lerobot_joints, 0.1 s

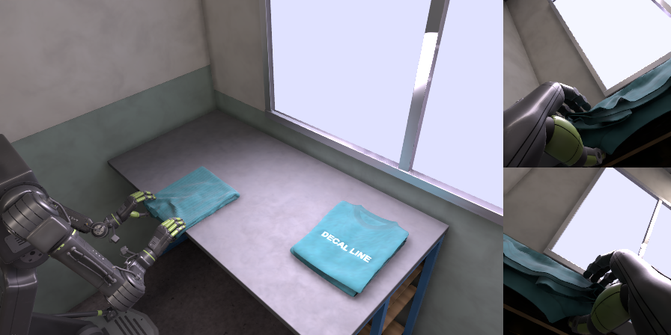R joints 20 29 -85 78 -90 -77 136, 449 -107 4, 91 14 -40, 40 0 91, 59, tips 15 10 125, 21 83 126, 4 84 126, -13 83 122, -28 84 109. L joints 7 24 -62 77 -107 -61 137, 453 96 -1, 90 -14 -41, -42 2 -91, 59, tips 15 -10 125, 21 -84 125, 4 -84 125, -13 -82 122, -28 -83 109. Torso joints 462. Base. Camera 13 -1119 1061, 51 62 -60, 73 -68 -7
{"right_j1.pos": 20.1, "right_j2.pos": 29.1, "right_j3.pos": -85.4, "right_j4.pos": 78.4, "right_j5.pos": -90.0, "right_j6.pos": -76.5, "right_j7.pos": 135.9, "right_grip.pos": 62, "right_thumb_x.pos": 15.1, "right_thumb_y.pos": 9.7, "right_thumb_z.pos": 124.6, "right_index_x.pos": 20.9, "right_index_y.pos": 83.5, "right_index_z.pos": 125.5, "right_middle_x.pos": 4.3, "right_middle_y.pos": 84.4, "right_middle_z.pos": 125.6, "right_ring_x.pos": -12.7, "right_ring_y.pos": 82.5, "right_ring_z.pos": 121.8, "right_little_x.pos": -27.6, "right_little_y.pos": 83.7, "right_little_z.pos": 109.3, "left_j1.pos": 6.8, "left_j2.pos": 24.1, "left_j3.pos": -62.2, "left_j4.pos": 77.3, "left_j5.pos": -106.6, "left_j6.pos": -61.5, "left_j7.pos": 136.7, "left_grip.pos": 61, "left_thumb_x.pos": 14.7, "left_thumb_y.pos": -10.3, "left_thumb_z.pos": 124.7, "left_index_x.pos": 21.0, "left_index_y.pos": -84.0, "left_index_z.pos": 125.4, "left_middle_x.pos": 4.0, "left_middle_y.pos": -84.2, "left_middle_z.pos": 125.3, "left_ring_x.pos": -12.7, "left_ring_y.pos": -81.8, "left_ring_z.pos": 121.9, "left_little_x.pos": -27.7, "left_little_y.pos": -83.0, "left_little_z.pos": 108.8, "t1.pos": 461.8, "forward.pos": 0.0, "left.pos": 0.0, "turn_left.pos": 0.0}

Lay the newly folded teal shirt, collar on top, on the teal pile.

{"right_j1.pos": 20.1, "right_j2.pos": 29.1, "right_j3.pos": -85.4, "right_j4.pos": 78.4, "right_j5.pos": -90.0, "right_j6.pos": -76.5, "right_j7.pos": 135.9, "right_grip.pos": 46, "right_thumb_x.pos": 15.6, "right_thumb_y.pos": 22.0, "right_thumb_z.pos": 123.1, "right_index_x.pos": 20.9, "right_index_y.pos": 76.7, "right_index_z.pos": 125.0, "right_middle_x.pos": 4.3, "right_middle_y.pos": 80.8, "right_middle_z.pos": 124.6, "right_ring_x.pos": -12.7, "right_ring_y.pos": 78.3, "right_ring_z.pos": 121.8, "right_little_x.pos": -27.6, "right_little_y.pos": 80.2, "right_little_z.pos": 109.2, "left_j1.pos": 6.8, "left_j2.pos": 24.1, "left_j3.pos": -62.2, "left_j4.pos": 77.3, "left_j5.pos": -106.6, "left_j6.pos": -61.5, "left_j7.pos": 136.7, "left_grip.pos": 45, "left_thumb_x.pos": 15.7, "left_thumb_y.pos": -22.6, "left_thumb_z.pos": 123.8, "left_index_x.pos": 21.0, "left_index_y.pos": -77.2, "left_index_z.pos": 125.3, "left_middle_x.pos": 4.0, "left_middle_y.pos": -80.5, "left_middle_z.pos": 125.3, "left_ring_x.pos": -12.7, "left_ring_y.pos": -78.7, "left_ring_z.pos": 121.8, "left_little_x.pos": -27.8, "left_little_y.pos": -80.7, "left_little_z.pos": 108.7, "t1.pos": 461.8, "forward.pos": 0.0, "left.pos": 0.0, "turn_left.pos": 0.0}
